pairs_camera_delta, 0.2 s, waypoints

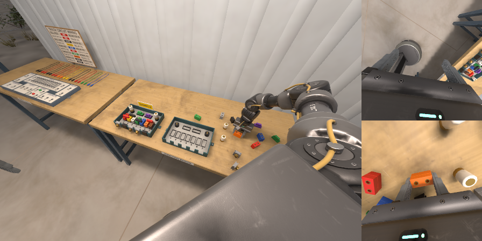R 402 91 890, 0 66 75, -81 -44 38, 49. L -506 194 341, 0 66 75, 7 -75 66, 110. Base. Head -28 49. Camera 758, 0 -66 -75

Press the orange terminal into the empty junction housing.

R: position x=-3 y=-19 z=-23 rotation rx=+0.0 ry=+0.6 rz=+0.7 grip=-10 | L: position x=+0 y=+0 z=+0 | base forward=+0 left=+0 turn_left=+0.0
